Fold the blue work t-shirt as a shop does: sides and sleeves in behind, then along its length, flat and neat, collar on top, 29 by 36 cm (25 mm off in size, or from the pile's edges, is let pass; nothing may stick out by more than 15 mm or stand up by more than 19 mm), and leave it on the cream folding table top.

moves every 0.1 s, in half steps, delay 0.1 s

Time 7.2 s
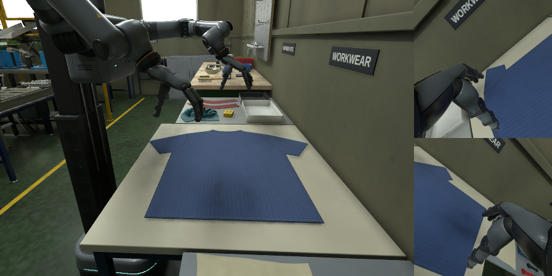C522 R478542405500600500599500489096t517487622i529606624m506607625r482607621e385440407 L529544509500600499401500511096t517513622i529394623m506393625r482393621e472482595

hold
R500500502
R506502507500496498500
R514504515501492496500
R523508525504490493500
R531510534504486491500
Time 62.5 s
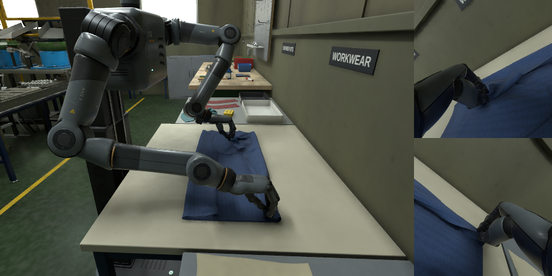C522 R540603381546589497589454496000t515538624i524552625m506552625r487547621e410555391 L525601503542591497410541483000t516462624i524449625m506450625r487452621e522495528

hold
hold
hold
hold
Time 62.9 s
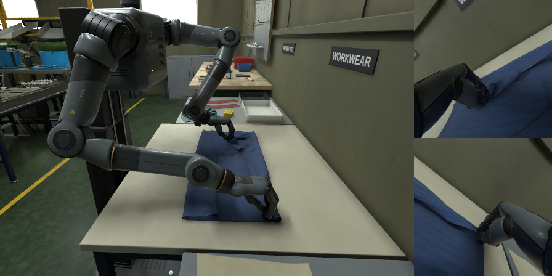C522 R539603381547588497588453496000t515538624i524552625m506552625r487547621e409556392 L524602503542591498410541484000t516462624i524449625m506450625r487452621e522498526

hold
R496500501501500504500m500490495 L496500501499500504500m500510494
R494500501500500510500t504521491i499490496m500497497r499506500 L492500502500500510500t503480491i499510495m500503496r499494500
R492498500501500512500t502500498i501506500m500511500r499515501 L492498502501500512500t501500498i501492500m500491499r499486501
R492496500501500512500t501484500i502519500m500518500r498523500 L492498500501500512500t500516500i502481500m500477502r498477500
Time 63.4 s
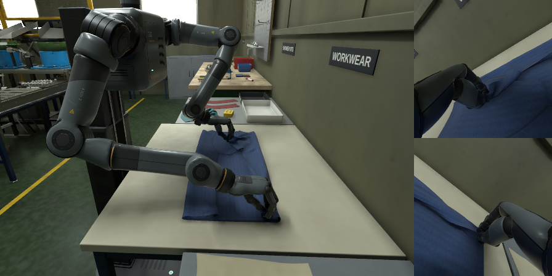C522 R539604381543590498590457496000t515538624i524552625m506553625r487548621e409555391 L523602503539592498409538484000t516461624i524448625m506449625r487451621e522496527

R492498500501500512500t501481500i502519499m500516499 L492498500500500510500t500519501i502481500m500481501
R494498499501500512500t501483501m500511500r499510499 L494498499500500510500t500517501i501485499m500487499r499490499
R494498501501500512500t500493500r500504499 L494500499499500513500t500507500i501495499m500497498r500496499
R494498501501500512500t500499500r500502500 L492500500499500513500t500501500i500499500
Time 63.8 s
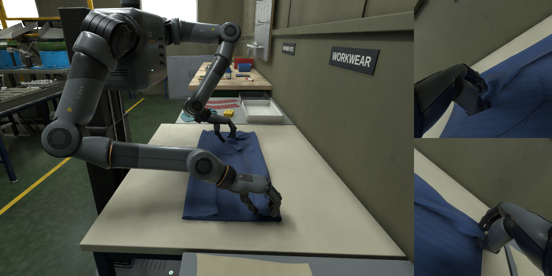C522 R537603381535594498594465495031t517523624i526571625m506571624r485570621e410553386 L521602503531595498406531484032t517477624i526429625m506429625r485429621e523493528

R494498501501500512500 L492500502501500512500
R494498499499500513500 L494498501501500512500
R492498500501500512500 L492498500501500512500
R494498499500500510500i500499500 L494500499500500510500
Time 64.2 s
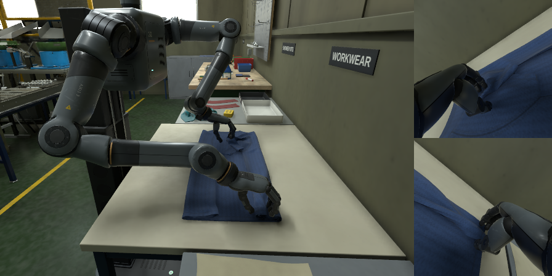C522 R535603381526597498596474495034t517521624i526573625m506572625r485572621e411551382 L519602503522598499404522484034t517478624i526428625m506428624r485428621e523489530

R496498501499500506500e506488482 L496500501
Re503490489 L498500500500500502500
hold
hold
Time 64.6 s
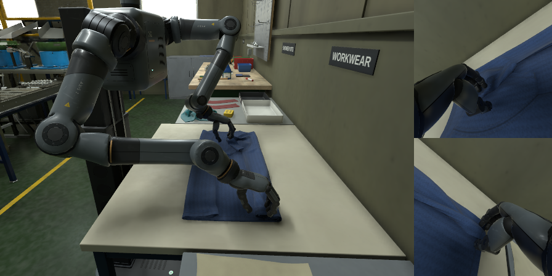C522 R534603381521598498598479495034t517521624i526572625m506572625r485572621e412549379 L518602503518598499403517484034t517478624i526428625m506428624r485428621e523487531

R502502500501500512500 L502500501499502513500
R504502499502500524500 L504502501499502523500
R504500499503500528500 L507502502500502527500
R503502497503500528500 L508502500499504529500
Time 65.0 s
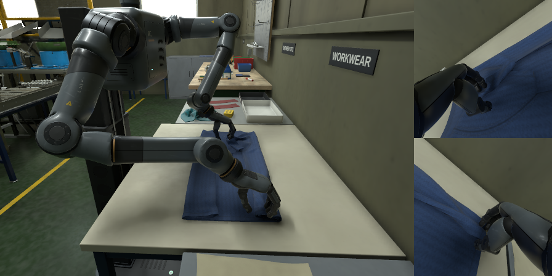C522 R534603381513599499599487495034t517522624i526572625m506572625r485572621e415547376 L518602503509600499402509485034t517478624i526428625m506428624r485428621e523483533

R503502497500500527500 L508500500498504527500
R500500500500498525500 L504500501498502525500
R492500500500498516500 L490500500498502517500
R483500498500500508500 L478498501500502508500
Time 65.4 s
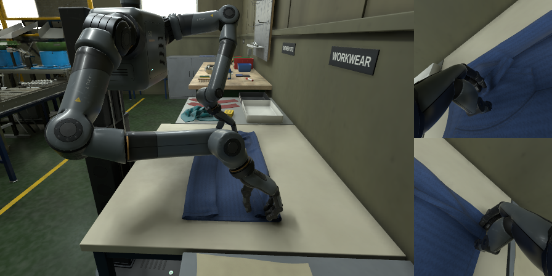C522 R534604381492600500600508495034t517522624i526572625m506573625r485572621e424545370 L519603503489599498401489487034t517478624i526428625m506428624r485428621e521475537

R477500499 L470500503501502504500
R475498500500500502500 L469500501500504502500
R478500501500500502500 L469500501
R480502501500500502500 L472502503499502502500
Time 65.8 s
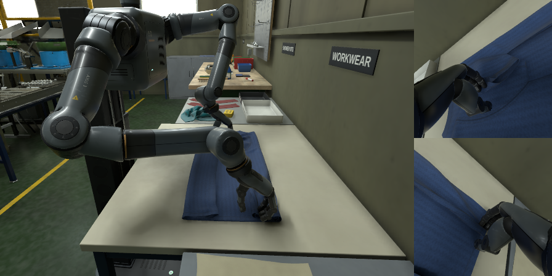C522 R529604381488599500599512495034t517522624i526572625m506573625r485572621e422543369 L513603504484599498402484490034t517478624i526428625m506428624r485428621e521475537

R480500501500500502500 L470502503
R479500499501500504500 L472500503500502502500
R479500499 L472500503501504504500
R479500499500500502500 L474500502499504504500
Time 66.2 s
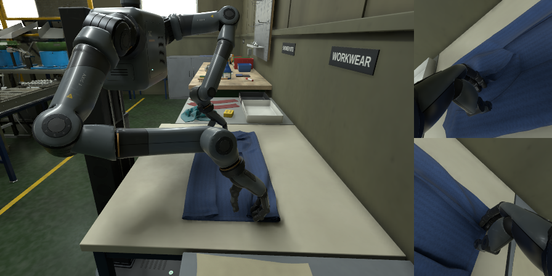C522 R525604381486599501599514495034t517522624i526572625m506573625r485572621e419542369 L507603504483599498402483491034t517478624i526428625m506428624r485428621e522477537

R480500501499500502500 L472500505499504504500
R480498501499500502500 L472500505501504504500
R480500501500500502500 L474500504501504504500
R480500501501500504500 L474498504499506506500
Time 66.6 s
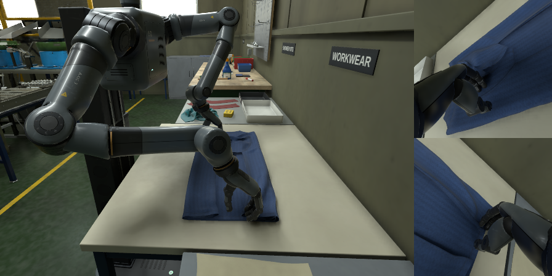C522 R520604381485599500599515495034t517522624i526572625m506573625r485572621e415540369 L501603505480598499402480494034t517478624i526428625m506428624r485428621e522478537

R479500499 L474498504
R481496498 L475496506499504504500
R482480502 L475482506499506504500
R481464505 L481466507500508500500
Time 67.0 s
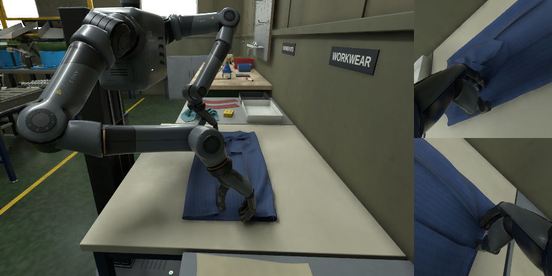C522 R516604381483599501598517495034t517522624i526572625m506573625r485572621e411539368 L495602506476597499403476498034t517478624i526428625m506428624r485428621e522479538

R479456505500500502500 L481460509500510500500
R481458505 L481462507500508500500
R488474503 L488478503500506500500
hold
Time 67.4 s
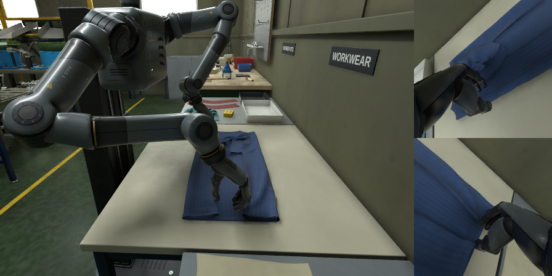C522 R511595382483599501598517495034t517522624i526572625m506573625r485572621e407535367 L490595508476597501403476504034t517478624i526428625m506428624r485428621e520471539

L500500502
hold
L506500499
L536498495
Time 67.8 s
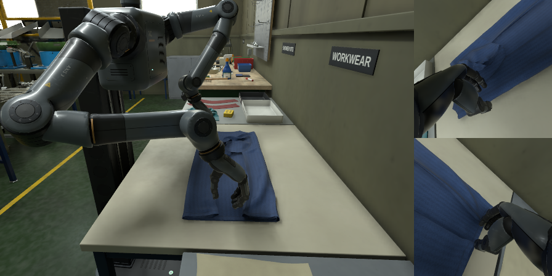C522 R511594382483598501598517495034t517522624i526572625m506573625r485572621e407534366 L490594508476597501403476505034t517478624i526428625m506428624r485428621e520471539

L570496493500500502500
L584496492
L580496491500500502500e487468507
L572498493e490486527
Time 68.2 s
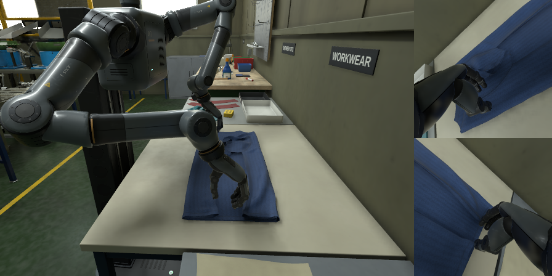C522 R511594382483598501598517495034t517522624i526572625m506573625r485572621e407534366 L502593507475597501403475505034t517478624i526428625m506428624r485428621e518463539

R500498500 L567498494500500502500e491500539
L561500496e493502532
L556500495499500502500e495504524
L552498494e497506521
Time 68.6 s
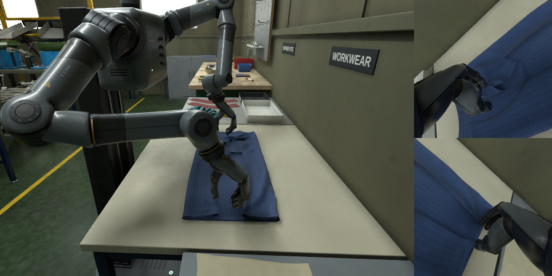C522 R511594382483599501598517495034t517522624i526572625m506573625r485572621e407534366 L517593505474596502404474505034t517478624i526428625m506428624r485428621e516462545

L548500495e497510523
L540506496e499518523
L536510497e501526520
L530516497e503532520
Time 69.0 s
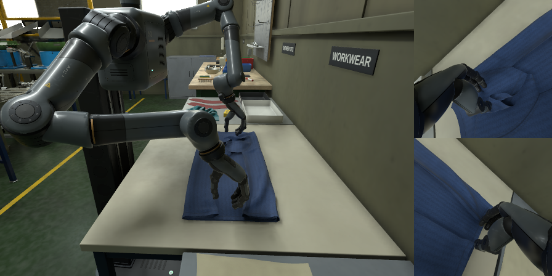C522 R511594382483598501598517495034t517522624i526572625m506573625r485572621e407534366 L528594504473596501404473505034t517478624i526428625m506428624r485428621e516464550

L522522499e503538522
L510526500e503542520
L500530500500500500500e501542522
L494528501e501538514
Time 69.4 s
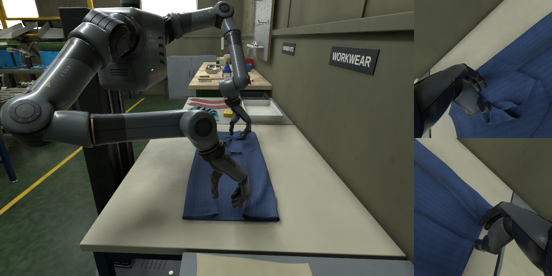C522 R511594382483598501598517495034t517522624i526572625m506573625r485572621e407534366 L533598503473596501404473505034t517478624i526428625m506428624r485428621e516472554

L494520501e503522503
L490512500
L484504500
L475500500
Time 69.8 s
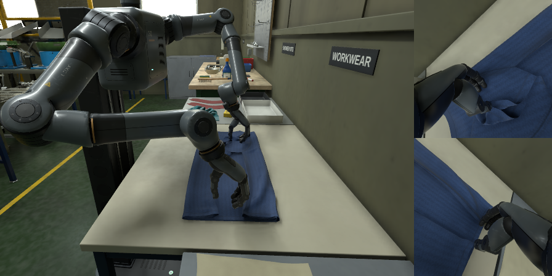C522 R511594382483598501598517495034t517522624i526572625m506573625r485572621e407534366 L531603503473596501404473505034t517478624i526428625m506428624r485428621e517477556

L471500501
L465500500
L463500501
L466500502
